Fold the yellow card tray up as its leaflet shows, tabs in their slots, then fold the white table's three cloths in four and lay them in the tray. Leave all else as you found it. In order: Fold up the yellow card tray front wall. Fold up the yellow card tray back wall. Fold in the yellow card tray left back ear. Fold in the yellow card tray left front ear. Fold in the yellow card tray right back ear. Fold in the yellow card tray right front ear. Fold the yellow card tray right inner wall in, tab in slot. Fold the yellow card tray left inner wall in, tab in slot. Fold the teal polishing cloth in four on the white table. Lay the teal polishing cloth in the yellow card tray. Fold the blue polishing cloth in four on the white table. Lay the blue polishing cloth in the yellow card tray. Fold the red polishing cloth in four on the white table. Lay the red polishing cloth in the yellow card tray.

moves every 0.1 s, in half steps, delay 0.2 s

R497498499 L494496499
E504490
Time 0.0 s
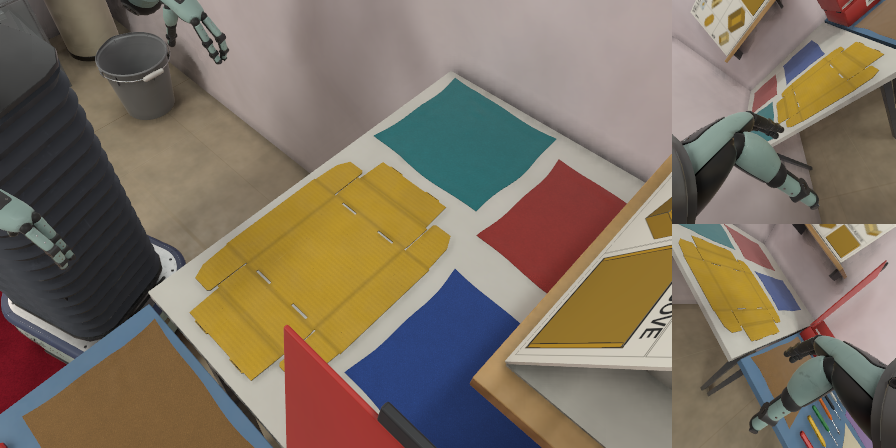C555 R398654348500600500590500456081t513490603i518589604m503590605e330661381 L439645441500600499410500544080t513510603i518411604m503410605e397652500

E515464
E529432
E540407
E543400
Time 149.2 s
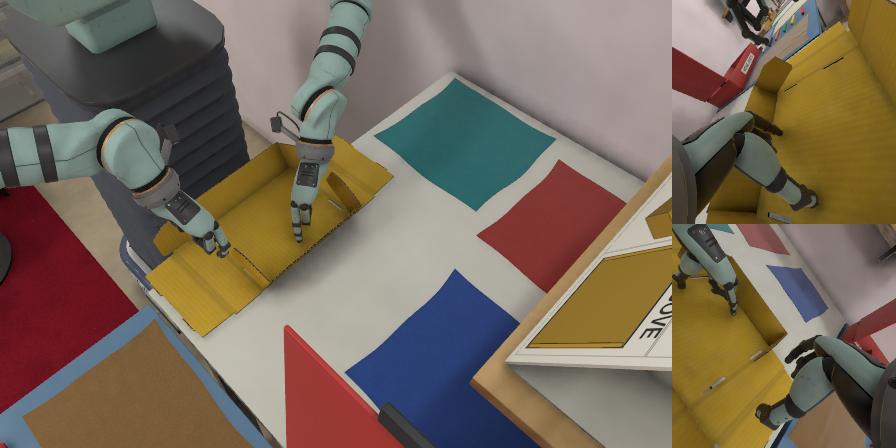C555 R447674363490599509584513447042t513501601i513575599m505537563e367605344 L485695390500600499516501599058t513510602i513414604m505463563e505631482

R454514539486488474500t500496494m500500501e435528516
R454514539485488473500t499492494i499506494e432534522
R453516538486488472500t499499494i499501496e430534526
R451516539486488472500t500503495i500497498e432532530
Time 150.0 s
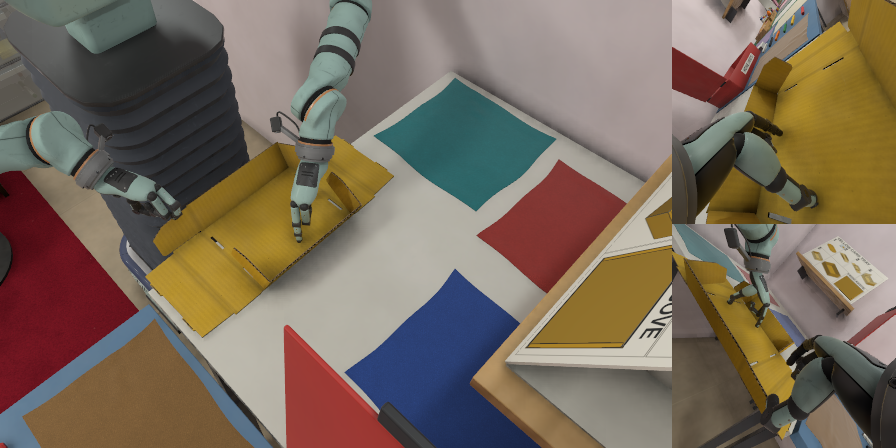C555 R427680379530595489588468465029t513510591i513567592m505537563e337618352 L485695390500600499516501599058t513510602i513414604m505463563e505631482

Rt501501499i500501500m501500500
Rt500500499m500500501
hold
hold
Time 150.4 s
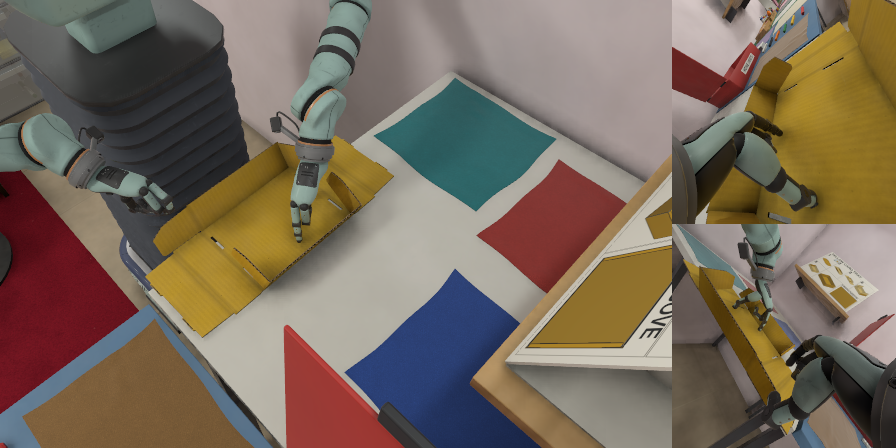C555 R425681381535593488587463468026t513512591i513566591m506537562e333620355 L485695390500600499516501599058t513510602i513414604m505463563e505631482

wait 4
R506508497
R513518493
R514522492
R513522490
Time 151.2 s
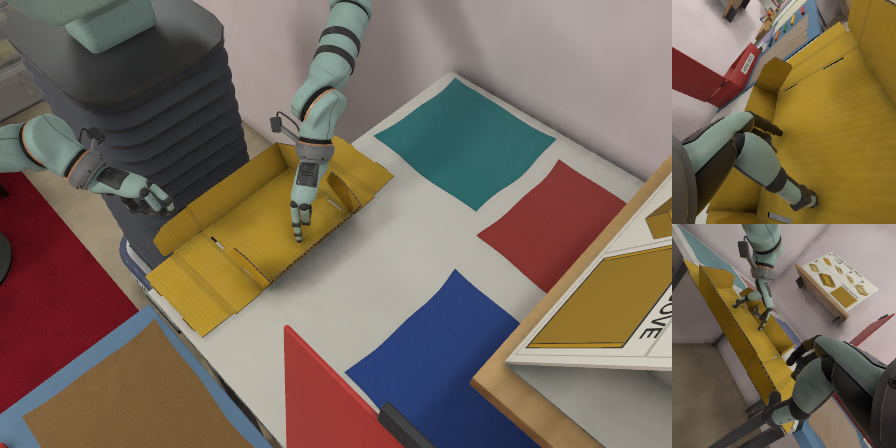C555 R426682380535593488587463468027t513512590i513567591m505537563e333620355 L485695390500600499516501599058t513510602i513414604m505463563e505631482

R513522490
R516522490
R516520490
R513518490
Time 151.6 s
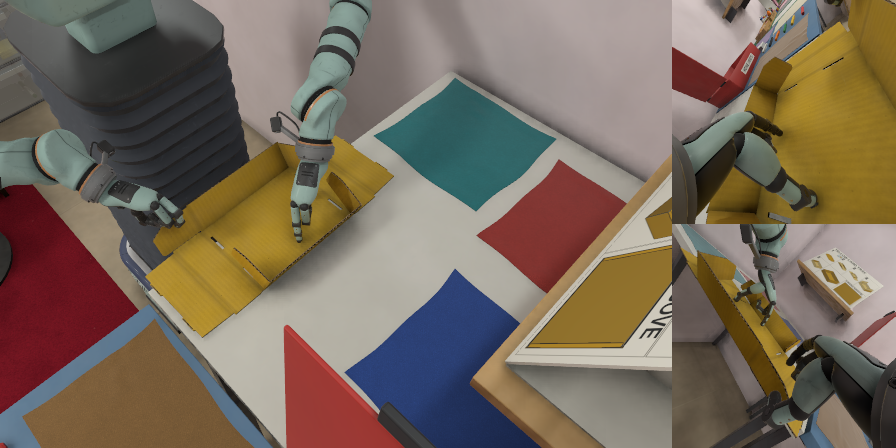C555 R429688378535593488587463468027t513512590i513567591m505537563e335624356 L485695390500600499516501599058t513510602i513414604m505463563e505631482

R514506489e514500495
R516492487500498500500e514490489
R519484488500488500500e516476482
R521484488501478501500
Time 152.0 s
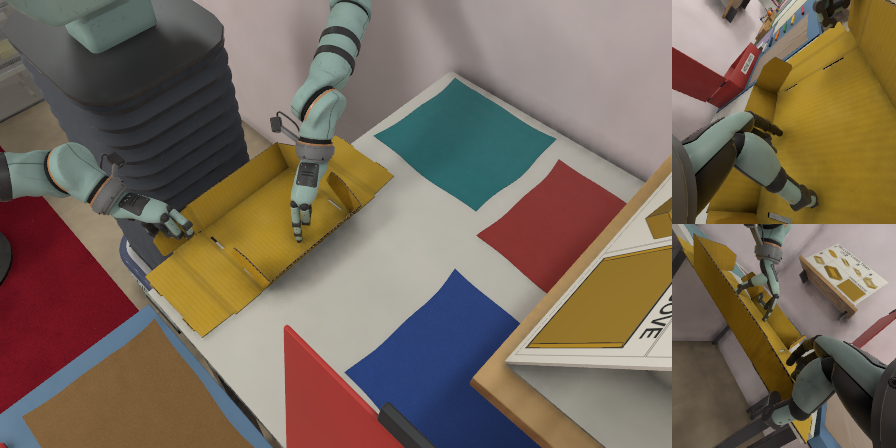C555 R432692376535593488587463468027t513512590i513567591m505537563e338626356 L485695390500600499516501599058t513510602i513414604m505463563e505631482

R528482489500470503500
R531480492500468503500
R534480498501468504500
R535482505501468504500
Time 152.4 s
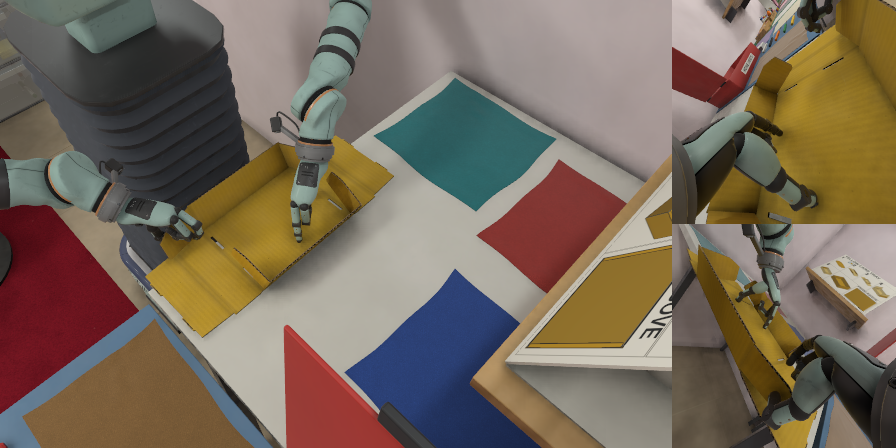C555 R437689373535593493592464482027t513512590i513567591m505537563e343619351 L485695390500600499516501599058t513510602i513414605m505463563e505631482

R535484510500468503500
R534486515500468503500
R534488520501468504500t501500500
R532492524501468504500
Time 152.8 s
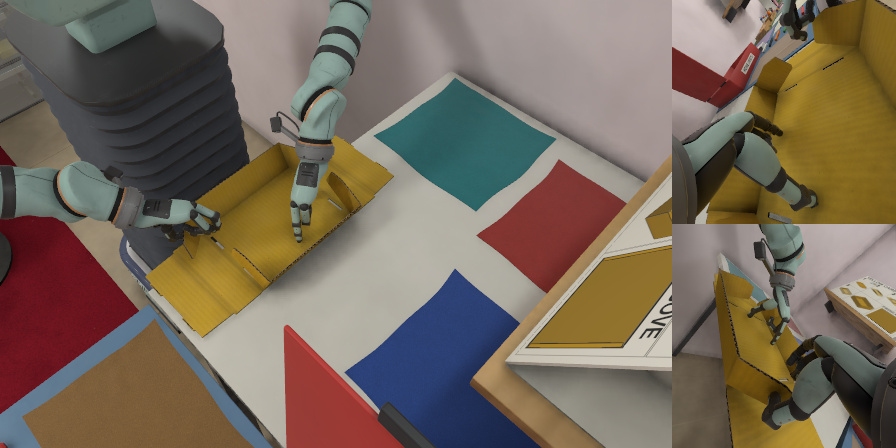C555 R444686374534594502594466504027t513512590i513567591m505537563e351612347 L485695390500600499516501599058t513510602i513414605m505463563e505631482

R529494530500468503500 Li502512502
R524496533499470504500
R521500536499470504500
R516502537500470503500
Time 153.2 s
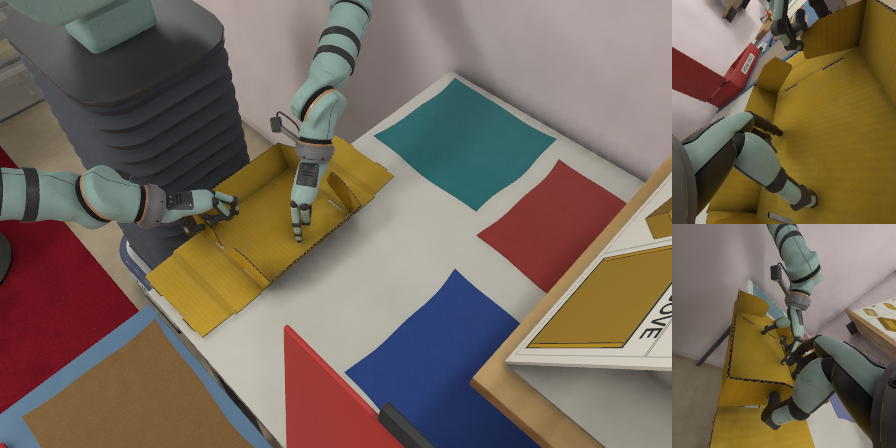C555 R451684379530595510591468527027t513512591i513567591m505537563e362608344 L485695390500600499516501599058t513510602i513414605m505463563e505631482

R511504537500470503500
R507506538497472503500
R502508534497474503500
R498508530499476501500
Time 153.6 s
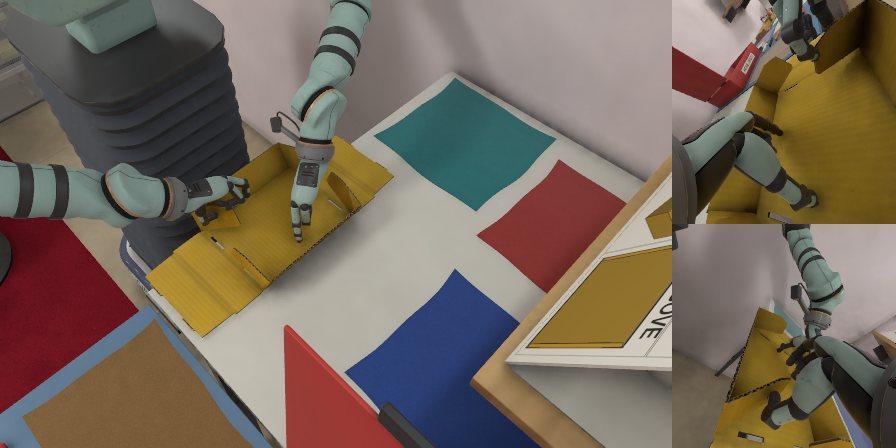C555 R454685387525596516583471548027t513512591i513567591m505537563e373605344 L485695390500600499516501599058t513510602i513414604m505463563e505631482

R495506527499480501500 Li501512503
R494506523500484503500
R494504517500486503500
R496502513500490500500 Lt501497500
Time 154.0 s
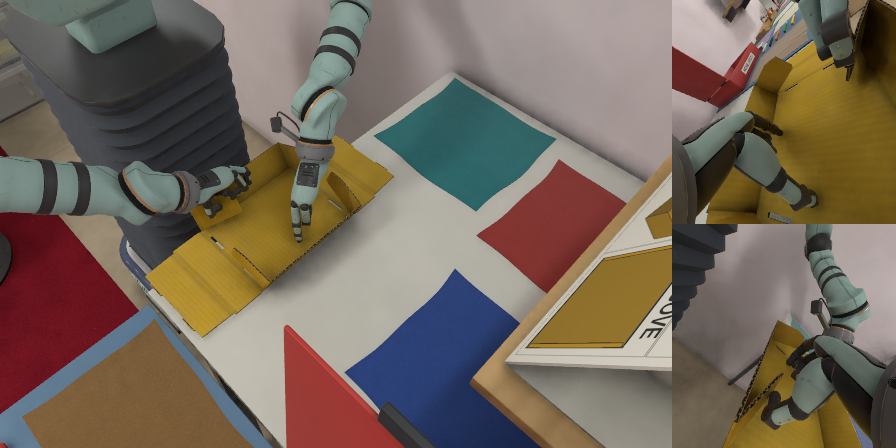C555 R454687394521596518573473563027t513512591i513567591m505537563e379605345 L485695390499600499516501599058t513510602i513414604m505463563e505631482

R497502508500494500500t499500500
hold
hold
Lt501496501
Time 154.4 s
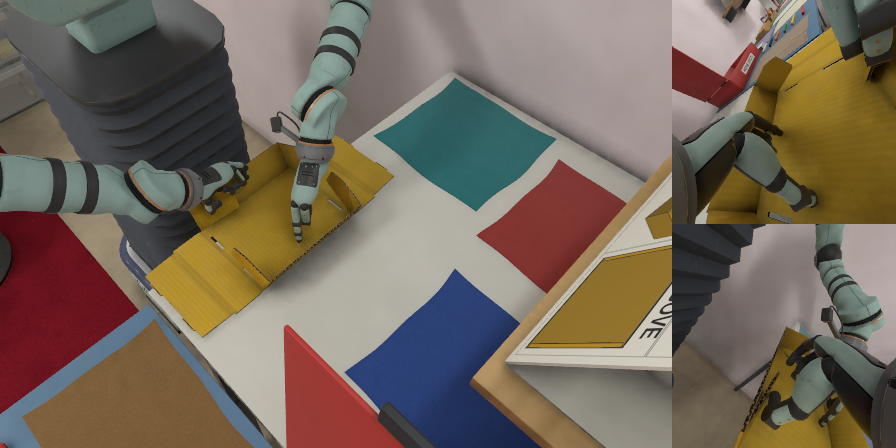C555 R453689397518596520568473568027t513512590i513567591m505537563e381605346 L485695390499600499516501599058t513510602i513414605m505463563e505631482

R501496499500502500500t501500500
R504492490500510500500
R506490480501518499500 Li501512502
R506488472501524499500 Lt501496501
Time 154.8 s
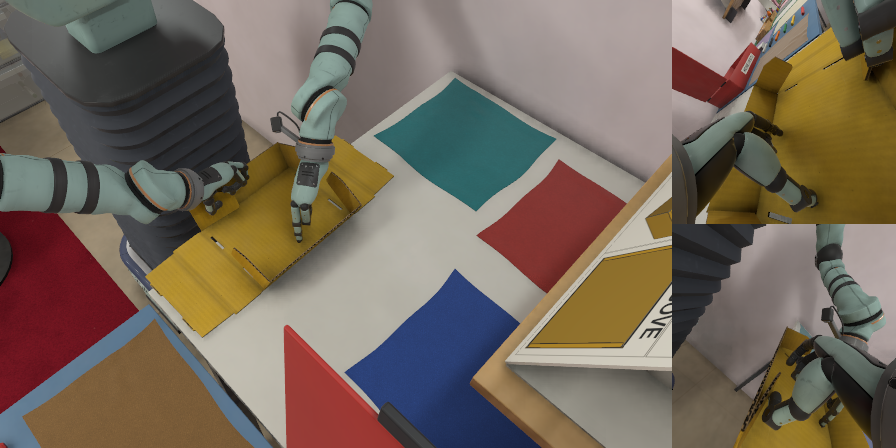C555 R453688397518596519568473568027t512512590i513567591m505537563e381605346 L485695390499600499516501599058t513510602i513414605m505463563e505631482

R506486463501528499500
R499486459501532496500
R494486456501536496500
R488490459501536496500
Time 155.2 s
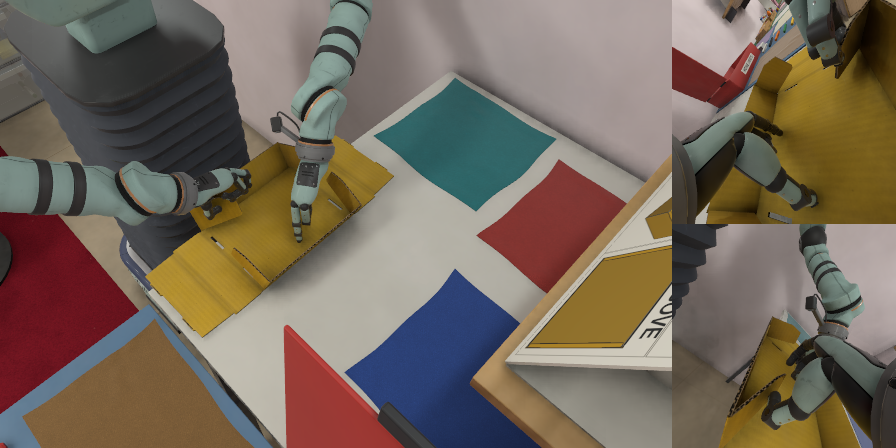C555 R454686390522596517579472555027t513512590i513567591m505537563e377605345 L485695390500600499516501599058t513509602i513414605m505463563e505631482

R482494462501534496500
R478496466500532497500
R476500473500530497500e456512504
R476502478500526497500e459514506 Lt502497500
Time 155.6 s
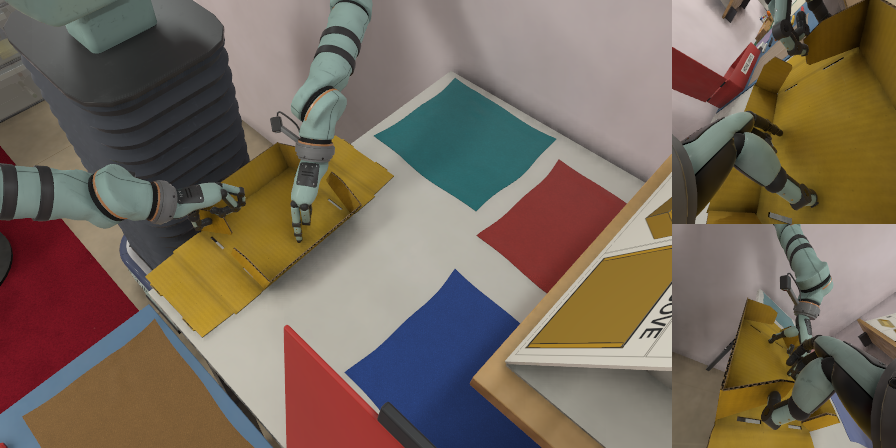C555 R452684381529595511590469532027t513512590i513567591m505537563e365607344 L485695390500600499516501599058t513509602i513414605m505463563e505631482

R479502484500522497500e466516508
R489500491e480510505
hold
hold
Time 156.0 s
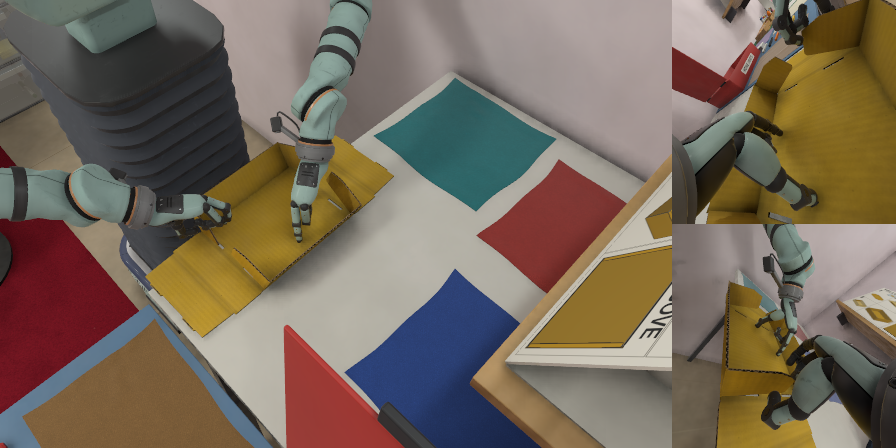C555 R447685375532595505594468513027t513512590i513567591m505537563e356609345 L485695390500600499516501599057t514509602i513414605m505463563e505631482

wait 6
Lt502496501
R494498497
R478500488501498496500
R462500478502496493500
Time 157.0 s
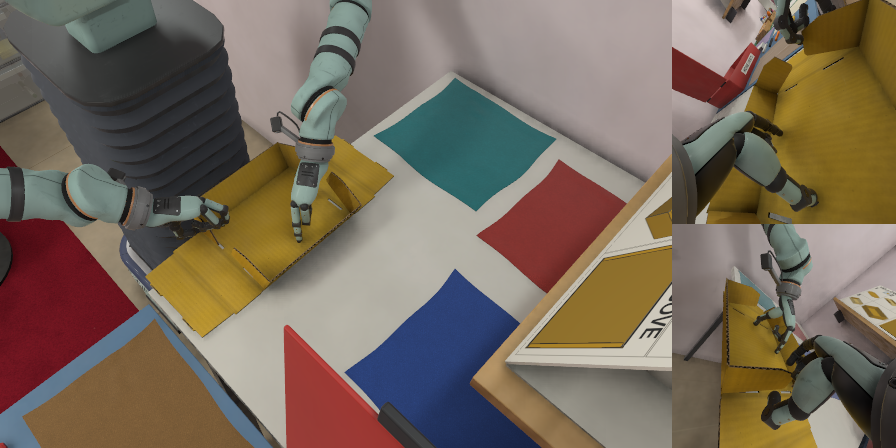C555 R447685375532594505594467512027t513512590i513567591m505537563e355610346 L485695390500600499516501599057t514509602i513414605m505463563e505631482

R458500474500496492500
R458502474500496492500
R457502475502494493500 Lt502497500
R458502477503494492500
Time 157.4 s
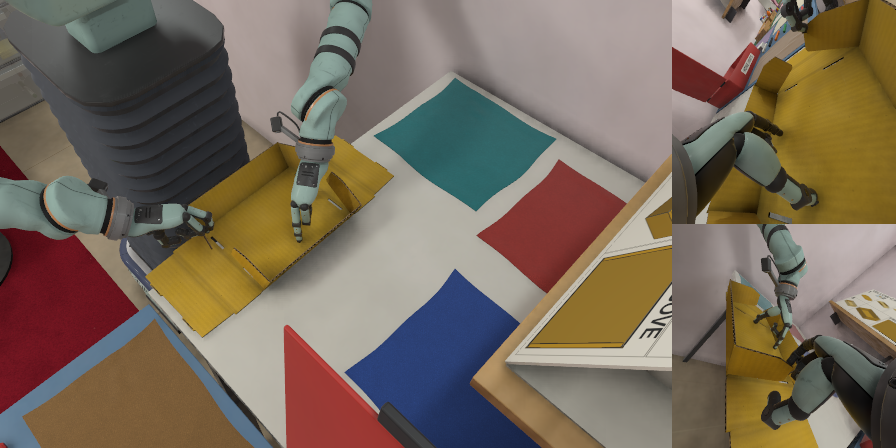C555 R440685371536593506592463514027t513512590i513567591m505537563e344613348 L485695390500600499516501599057t514509602i513414605m505463563e505631482

R458502474503496492500
R462504478502496493500
R475514485
R485522493
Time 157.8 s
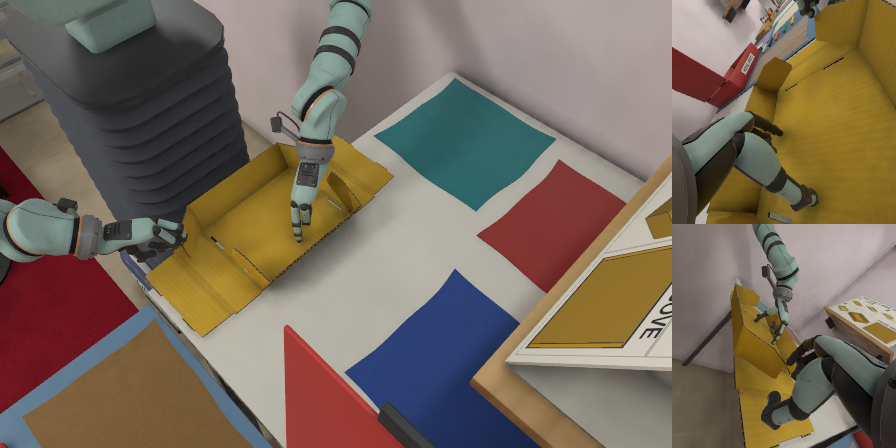C555 R430686365541591510589458517027t513512590i513567591m505537563e330618356 L485695390500600499516501599057t514509602i513414605m505463563e505631482

R487524496
R486526494
R486524494 Lt502497501
R489522497
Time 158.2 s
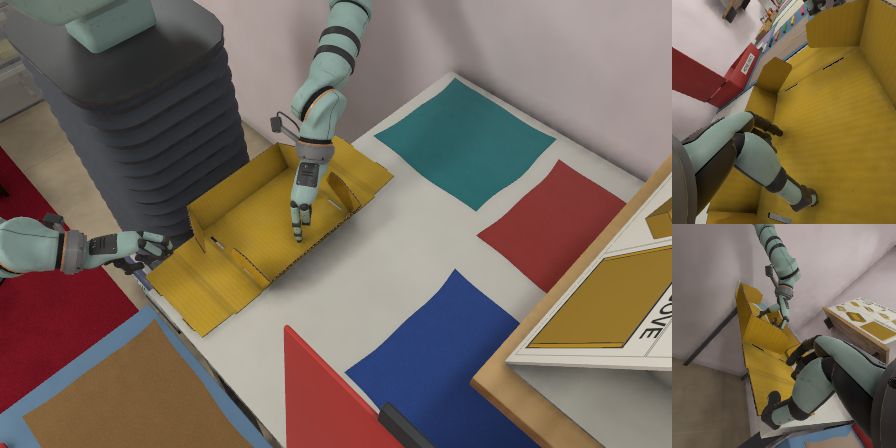C555 R426690362543590510588456518027t513512590i513567591m505537563e326623360 L485695390500600499516501599057t514509602i513415605m505463563e505631482

R496520499
R501520501
R503520503
R504516501
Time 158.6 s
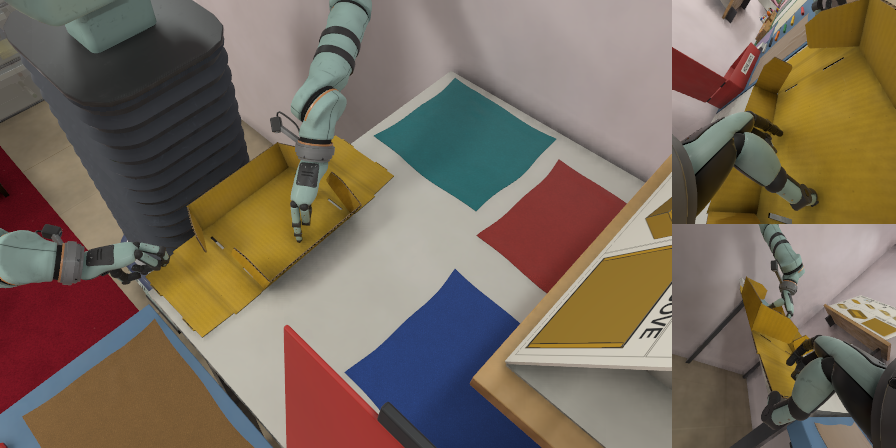C555 R423696361543590510588456518027t513512590i513567591m505537563e326627363 L485695390500600499516501599057t514509602i513415605m505463563e505631482

R508506500
R513500502
R514498503
R513496502
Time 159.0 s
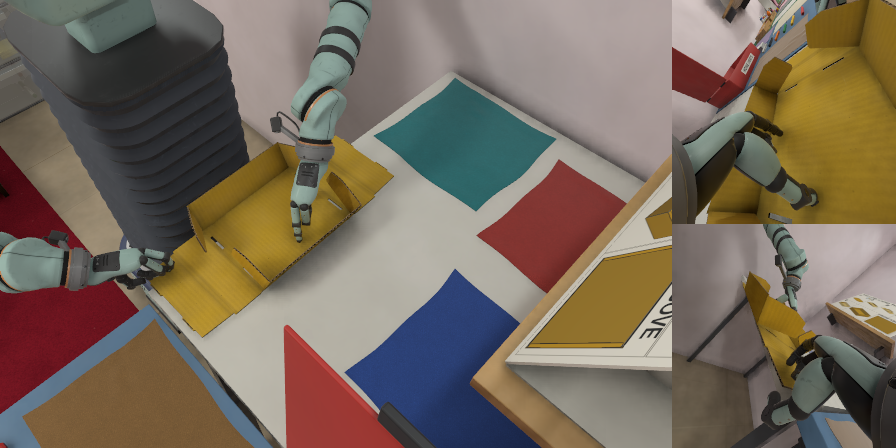C555 R424699361543590510588456518027t513512590i513567591m505537563e327630364 L485695390500600499516501599057t514509602i513415605m505463563e505631482

R513496502 Li501511502
R511498503
R511498503
R511494500
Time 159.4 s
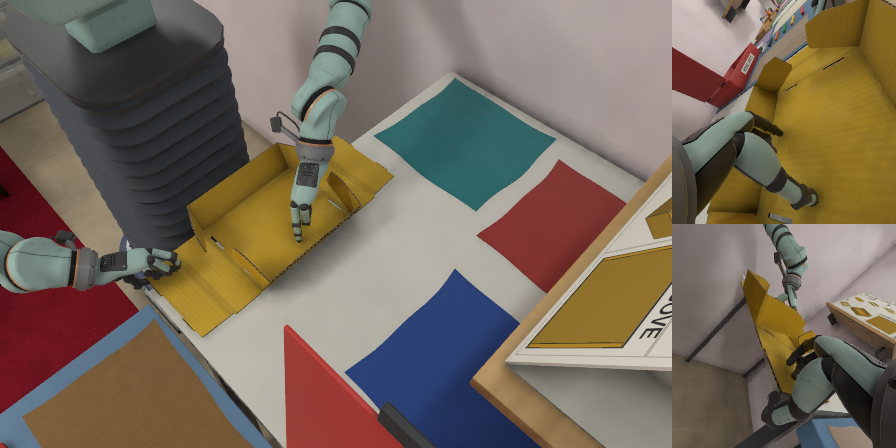C555 R427699361543590510588456518027t513512590i513567591m505537563e330630363 L485695390500600499516501599057t514509602i513415605m505463563e505631482

R508484500500498500500
R504478501500494500500 Lt503498500
R506476500500488500500
R514472497500480500500
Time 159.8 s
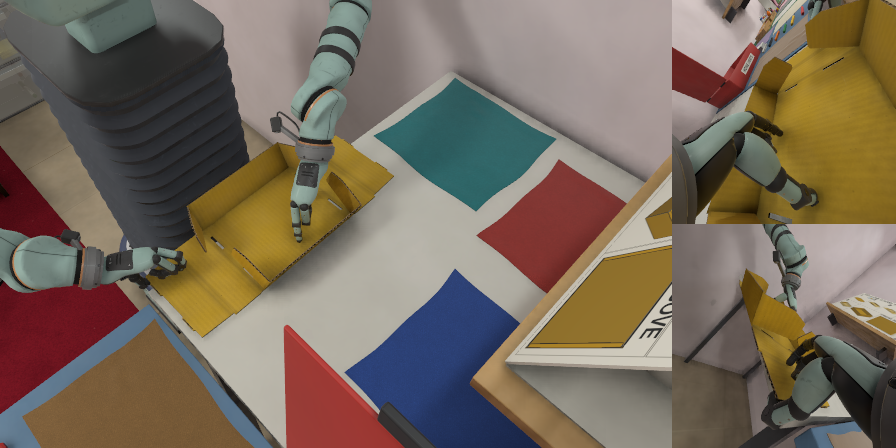C555 R429698361543590510588456519027t513512590i513567591m505537563e331630362 L485695390500600499516501599057t514509602i513415605m505463563e505631482

R520468495500474500500e527484476
R523464495499470501500
R527464496499468501500t499500500
R533464499499468504500
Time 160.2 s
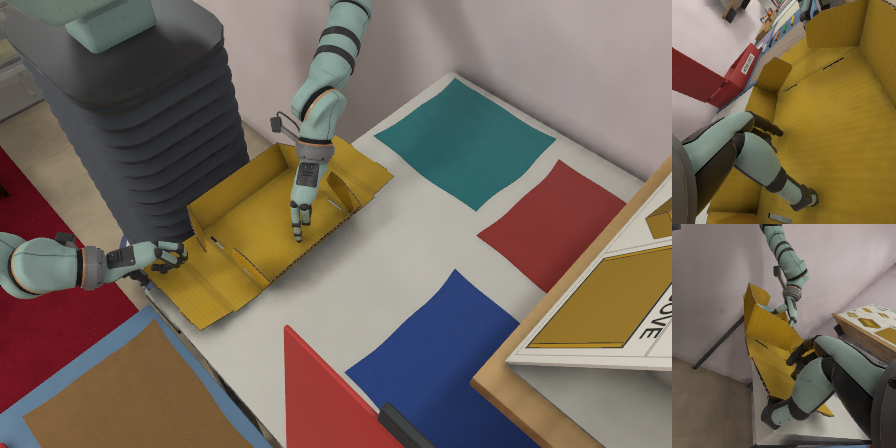C555 R432693361541590516584456531027t513512591i513567591m505537563e335626358 L485695390500600499516501599057t514509602i513415605m505463563e505631482

R535464502496468510500
R535466505493468513500 Lt503497501
R537468509490470513500
R538470513488474514500
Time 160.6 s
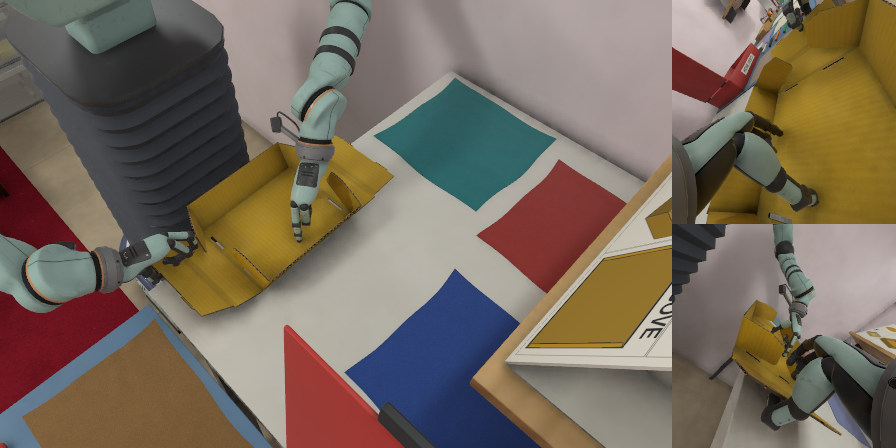C555 R438686360533591523576460551028t513511591i513567591m505537563e346620351 L485695390500600499516501599057t514509602i513415605m505463563e505631482

R538472516486480517500t500501500
R532478516486488514500
R518488510493494507500
Rt499502499
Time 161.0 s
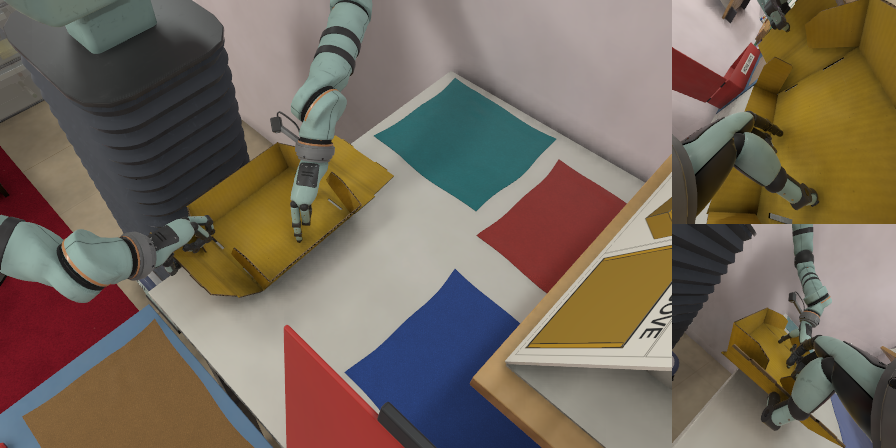C555 R445680362519596520568473568028t513511591i513567591m505537563e359613346 L485695390500600499516501599057t514509602i513415605m505463563e505631482

Li500511502
hold
hold
hold
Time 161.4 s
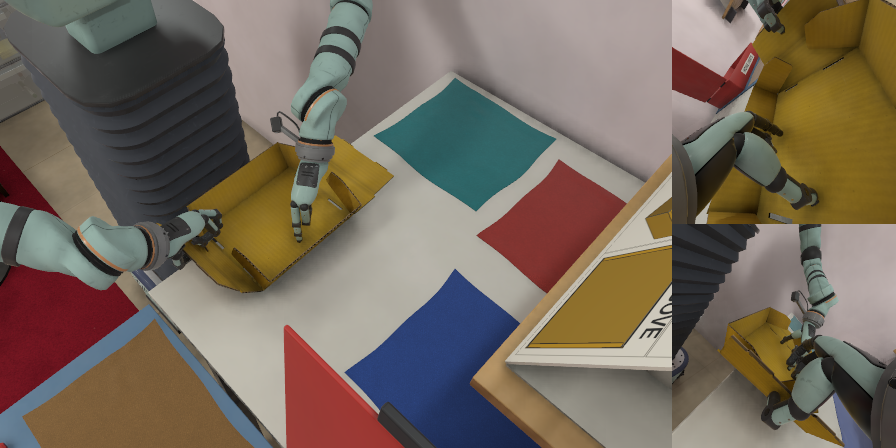C555 R447679363515597518567477571027t513512591i513567591m505537563e362611345 L485695390500600499516501599057t514509602i513415605m505463563e505631482

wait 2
R510492507494500506500
R520488514491500508500 Li501511502
R525486520490500510500
R527488524489500508500
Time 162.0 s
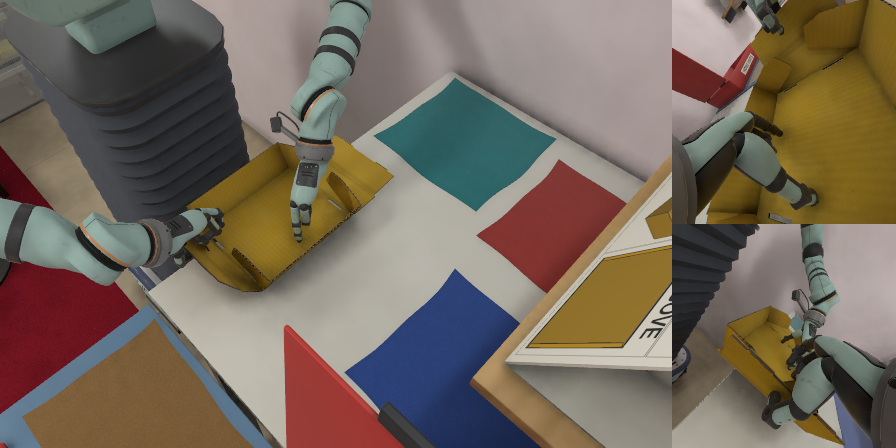C555 R448678364513598515567480571027t513513590i513567591m505537563e363610345 L485695390500600499516501599057t514509602i513415605m505463563e505631482

R525488529489500508500t499500500
R525490529490500510500
R524494524491500508500
R522496523493500507500
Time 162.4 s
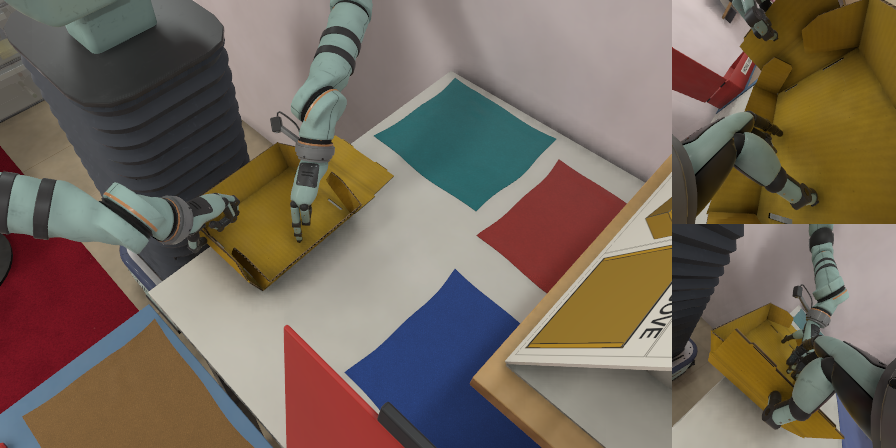C555 R453676369506600507568490572027t512512590i513567591m505537563e370605344 L485695390500600499516501599057t514509602i513415605m505463563e505631482

R518496521494500506500t501500500
R514498517
R508498511499500501500
hold
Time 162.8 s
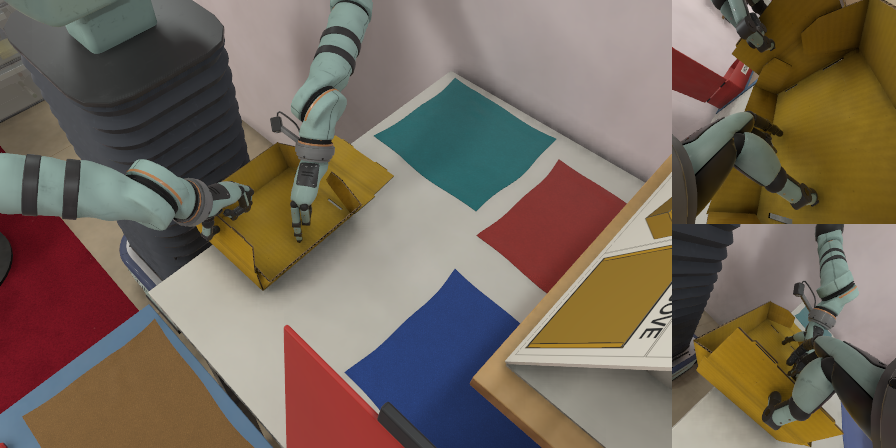C555 R458676373502600502569497573027t513512590i513567591m505537563e377602344 L485695390500600499516501599057t514509602i513415605m505463563e505631482

hold
hold
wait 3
R489498489503500497500
R476496476506500494500
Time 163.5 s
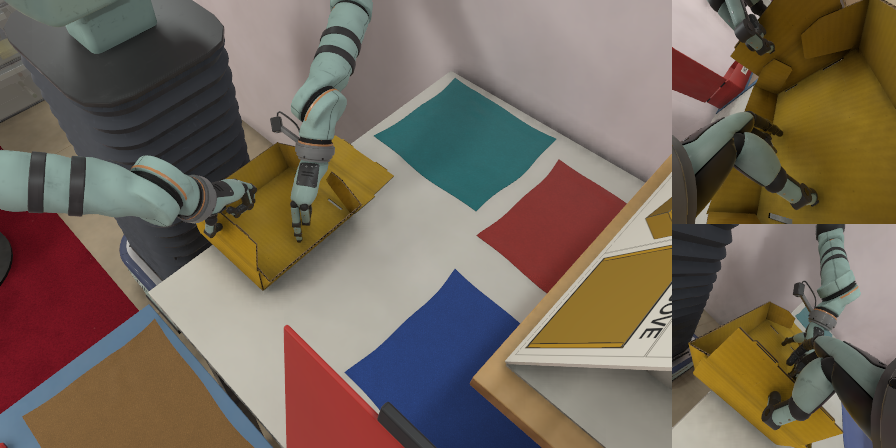C555 R458676374501600502569498573027t513512590i513567591m505537563e379602344 L485695390500600499516501599057t514509602i513415605m505463563e505631482

R469498468510500490500
R467502466514500486500
R465508464516500485500
R465512464516500485500
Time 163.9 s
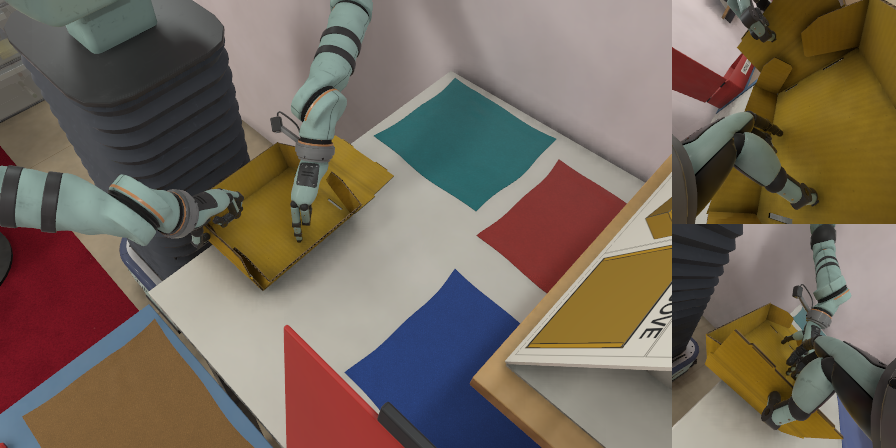C555 R453676369507599508568489572027t513512590i513567591m505537563e372604344 L485695390500600499516501599057t514509602i513415605m505463563e505631482

R468516464514502486500
R469518466513504487500
R472516471510504490500
R475512474507504493500
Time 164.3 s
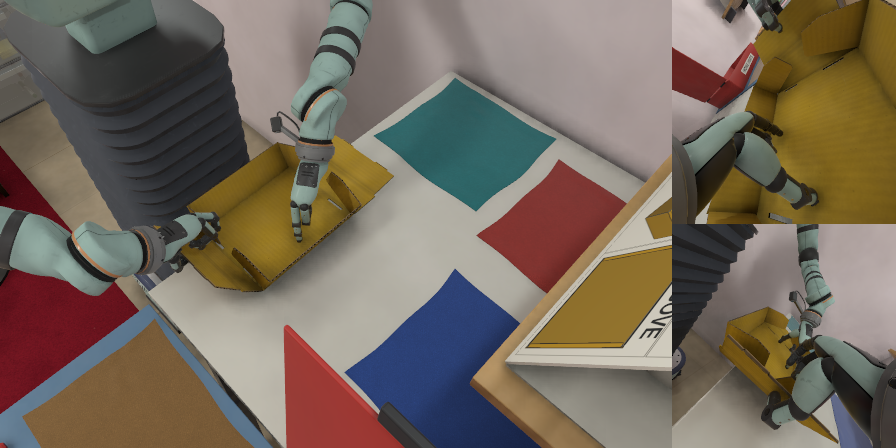C555 R446679361518596519567473570027t513512590i513567591m505537563e361611345 L485695390500600499516501599057t514509602i513415605m505463563e505631482

R478498477
R480484480
R480478480
R480476480499500501500
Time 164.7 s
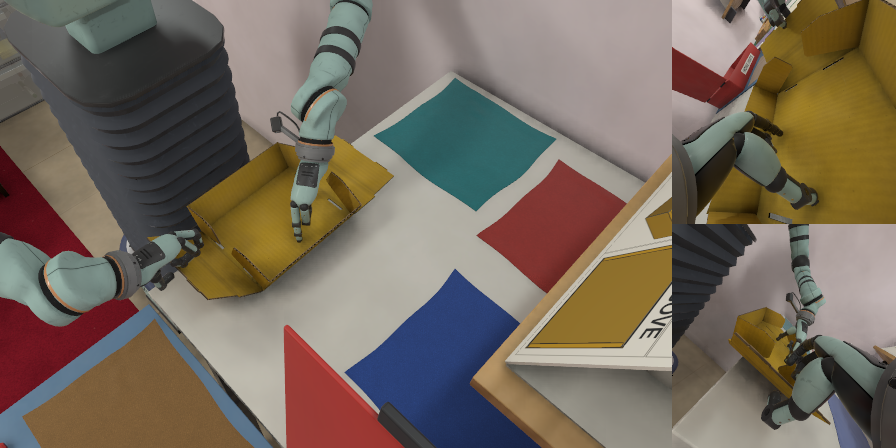C555 R441680355523594524567467567027t513512590i513567591m505537563e356614347 L485695390500600499516501599057t514509602i513415605m505463563e505631482

R480476480
R482476479500500503500t500497501i500503500
R479480478
R478486477
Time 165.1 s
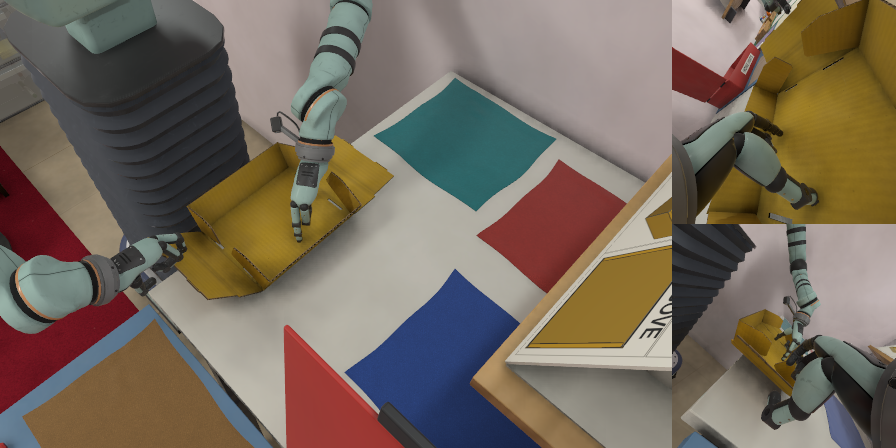C555 R436675350522595523567468567027t513512590i513567591m505537563e352610346 L485695390500600499516501599057t514509602i513415605m505463563e505631482

R475490477t499496503i499504504
R475490477
R478488477t500494506i500505506
R479490478t500496504
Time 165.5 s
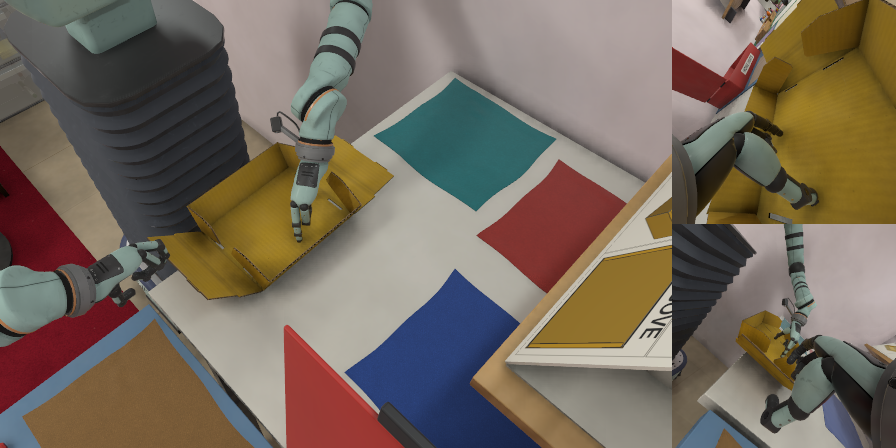C555 R431673345522595523567468567034t513508593i513572594m505537563e349608346 L485695390500600499516501599057t514509602i513415605m505463563e505631482

R486492488
hold
R501498501
hold
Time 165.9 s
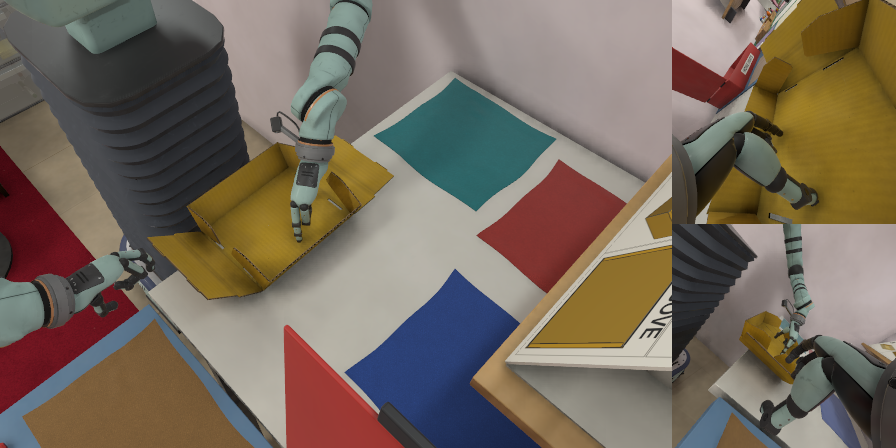C555 R427671341522595523567468567040t513503597i513576598m505537563e347606346 L485695390500600499516501599057t514509602i513415605m505463563e505631482

hold
Rt500499501i500501501
Rt500496504i501504504m500501511
Rt501492506i503509506m499510529
Rt501489505i504508505m498535539
Rt501491502i504506502m499546529
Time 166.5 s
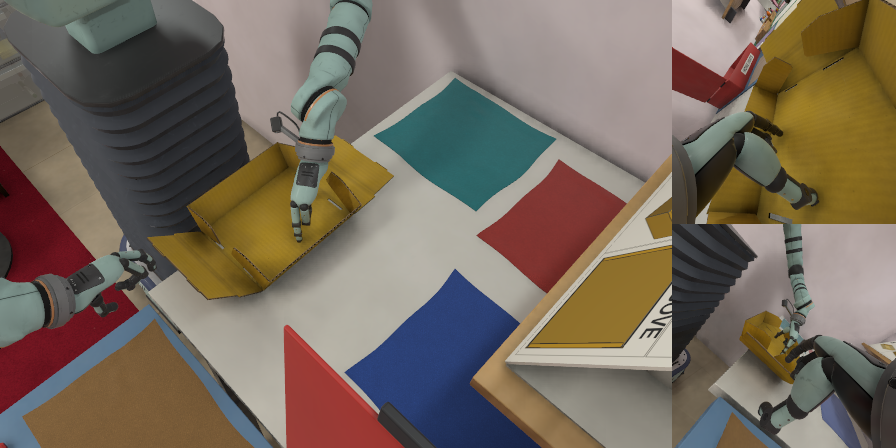C555 R427671341522595523567468567045t513501600i513579601m505536569e347606346 L485695390500600499516501599057t514509602i513415605m505463563e505631482

Rt500496500i502504500m500541513
Rt499498500m500523502
Rm500511500
hold
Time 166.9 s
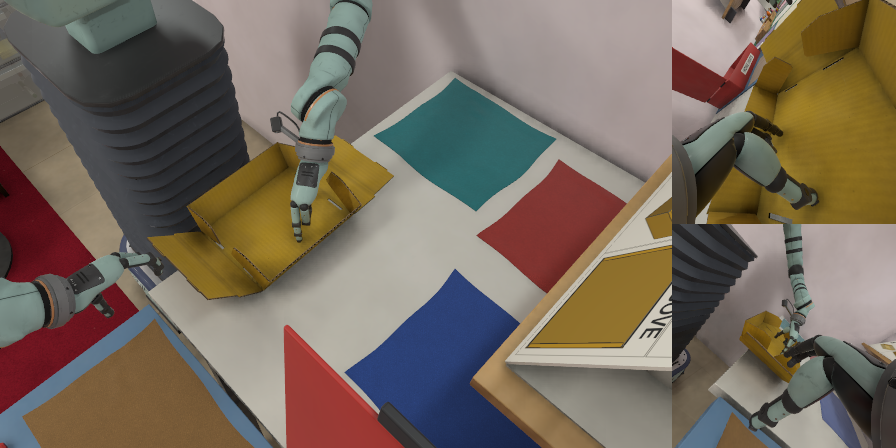C555 R427671341522595523567469567081t513491604i517589604m504583606e347606346 L485695390500600499516501599057t514509602i513415605m505463563e505631482

hold
hold
hold
Li501511502
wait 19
R501512501497500503500t500502501i500498501m500497500
R501528501494500506500t500505501
R501534501493500507500i500496501m500495500
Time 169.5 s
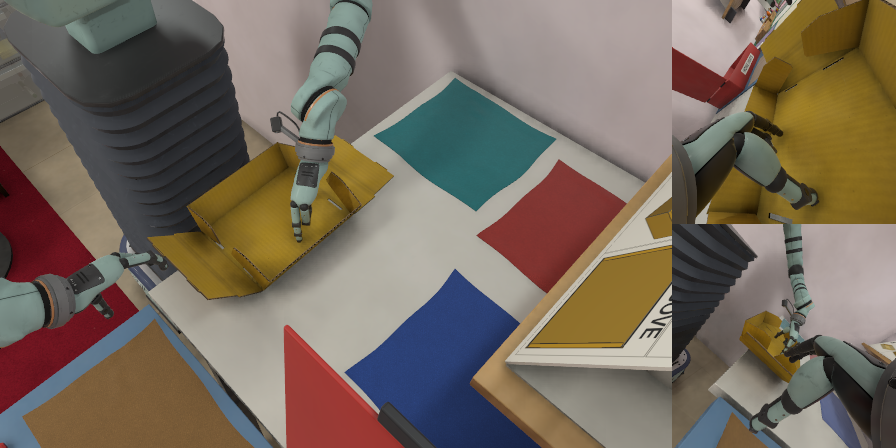C555 R427671341522595523567469567081t513490603i517589604m504590605e347606346 L485695390500600499516501599057t514509602i513415605m505463563e505631482

R501534501493500507500t500508502m500499500
R501534501493500507500t501520503i500490502m500496501
R501534501493500507500t500501500i501499499m500496500
R503538503493500504500t500498499i501503499
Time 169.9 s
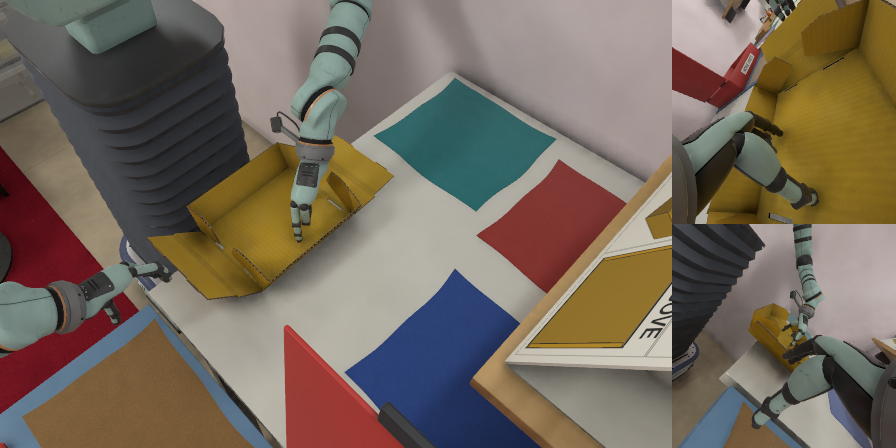C555 R427679340517597519569475568077t512495604i517583606m504586605e350609346 L485695390500600499516501599057t514509602i513415605m505463563e505631482

R507540507494500503500t500494498i500506498m500496500
R510534510i500505498m500498500
R513522516t500501499i500504498m500497500
R517510520i500504498
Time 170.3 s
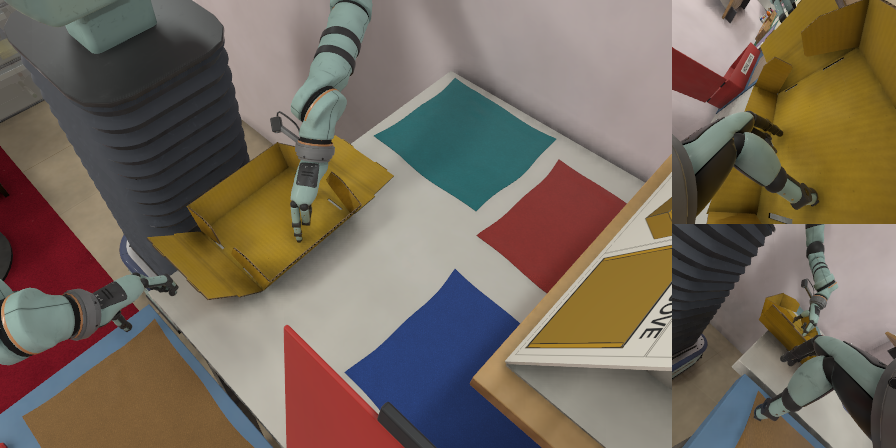C555 R427688341514598514569480569068t513499605i518578607m504581606e353613346 L485695390500600499516501599057t514509602i513415605m505463563e505631482

R519500523t500507501i500503500m500498500
R519494523501500499500t500501500i500507498
R521494522503500497500t500501500i500500498m500498500
R521492522504502496500t500501500i500497500
